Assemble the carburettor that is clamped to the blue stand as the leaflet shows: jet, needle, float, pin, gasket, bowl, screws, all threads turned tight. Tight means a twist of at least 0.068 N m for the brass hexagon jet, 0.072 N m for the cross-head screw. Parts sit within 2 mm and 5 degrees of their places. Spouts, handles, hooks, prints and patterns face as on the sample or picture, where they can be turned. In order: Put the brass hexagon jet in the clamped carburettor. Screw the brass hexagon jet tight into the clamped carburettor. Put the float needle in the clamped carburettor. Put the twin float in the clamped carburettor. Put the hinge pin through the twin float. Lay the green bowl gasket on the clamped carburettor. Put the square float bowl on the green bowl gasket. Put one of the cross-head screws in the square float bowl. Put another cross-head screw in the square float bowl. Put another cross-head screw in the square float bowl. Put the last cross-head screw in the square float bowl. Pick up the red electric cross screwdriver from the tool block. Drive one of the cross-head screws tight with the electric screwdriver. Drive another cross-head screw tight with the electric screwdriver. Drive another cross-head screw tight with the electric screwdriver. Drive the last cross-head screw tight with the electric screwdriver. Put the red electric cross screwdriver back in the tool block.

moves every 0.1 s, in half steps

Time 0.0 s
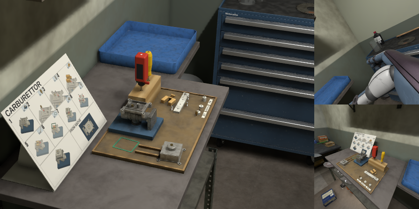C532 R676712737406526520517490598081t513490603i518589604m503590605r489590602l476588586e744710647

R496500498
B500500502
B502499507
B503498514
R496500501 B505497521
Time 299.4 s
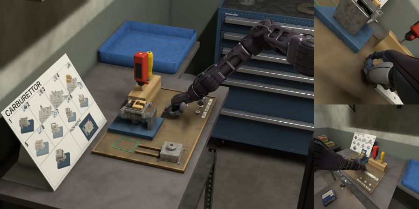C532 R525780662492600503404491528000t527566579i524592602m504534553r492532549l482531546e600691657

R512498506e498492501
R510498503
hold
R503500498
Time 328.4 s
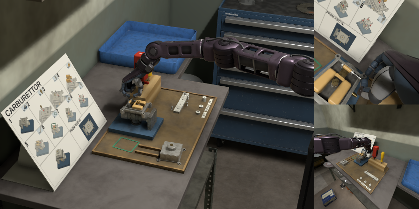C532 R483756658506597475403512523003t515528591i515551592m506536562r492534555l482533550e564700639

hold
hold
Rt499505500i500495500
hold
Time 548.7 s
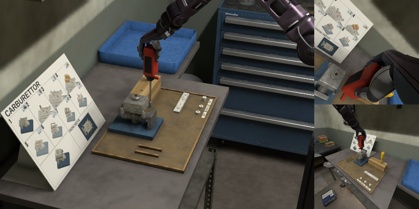C532 R499710650502600503410500544036t513514604i519562605m504562605r490563602l477558592e569624625

hold
R502510496500502497500
hold
R502510496
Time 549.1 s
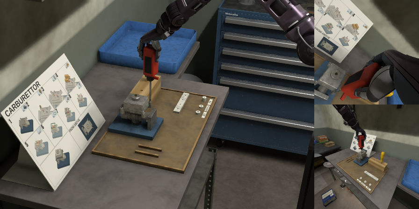C532 R499711650502600503410501545036t513514604i519562605m504562605r490562602l477558592e569624625

hold
R503510498
hold
R503510498500502500500t506544480i498475491r500494499
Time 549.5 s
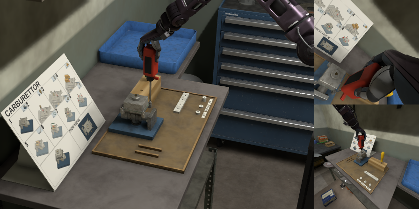C532 R499711650502600503411501545036t513514604i519562605m504562605r490562602l477558592e569624625

hold
R502510496
hold
hold
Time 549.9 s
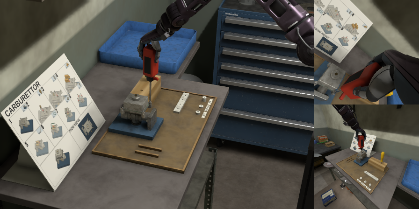C532 R499711650502600503411500545035t516514604i517562605m503562605r489561602l477558592e568624623

hold
R503510498499502498500t501543480i500474491
hold
hold
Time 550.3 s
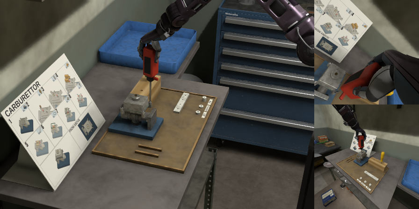C532 R499711650502600503411500546035t516514604i516563605m503562605r489561602l477558592e568624624

hold
hold
Rt500543481
hold
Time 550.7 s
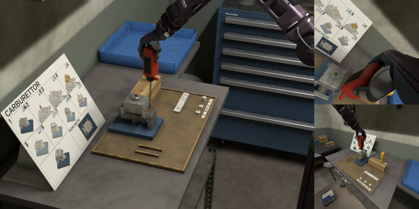C532 R499711650502600503411501546035t515514604i516562605m503562605r489561602l477558592e568624624

hold
R502508496499502498500
hold
R502498499500500500500
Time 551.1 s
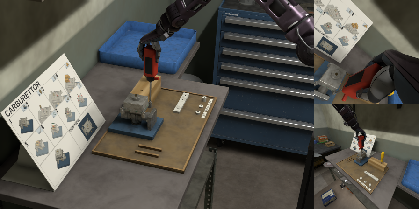C532 R499711650502600503411501546035t507514604i517561605m504563605r489564602l477558592e568624624

Rt510544481i500477493
hold
Rt515545481i500479493r500492499
hold
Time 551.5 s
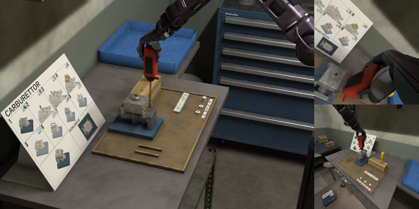C532 R499711650502600503411500545035t507513604i519560605m504563605r490565602l477558592e569624624

hold
Rt513545480m499486495
hold
R502498496500500500500
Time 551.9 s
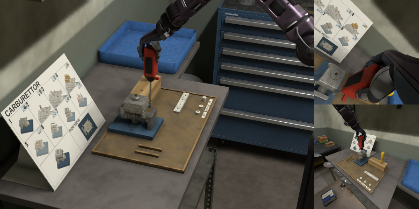C532 R499711650502600503411501545036t510513604i520560605m504562605r490564602l477558592e569624624

R502496496500498500500
R502496496500496500500t512546480i497478493
R502494496500496500500
R502494496500496500500
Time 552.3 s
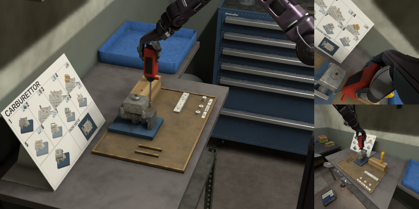C532 R499711650502600503409501542036t511513604i519561605m503562605r490564602l477558592e570624626

R500492497t512545479i498477492r499493499
R500492497500498500500
R502490496500498500500
R502490496500498500500
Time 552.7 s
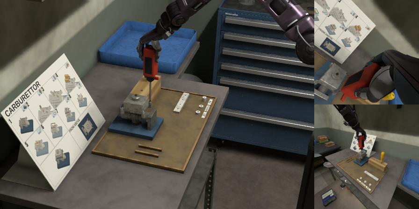C532 R499711650502600502408501540036t512513604i519561605m503562605r489563602l477558592e571625628

R503488498500498500500
R504482495
R502476499501500502500
R498472514501500502500
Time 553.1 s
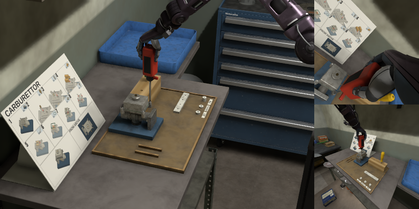C532 R498709651502600502407501538035t520515604i518563605m503561605r489560602l477558592e573625630

R495482534t497543481i499473491m501487496r501495499
R485498566t492541481i499471490r501496499
R476512588499498498500
R473518600
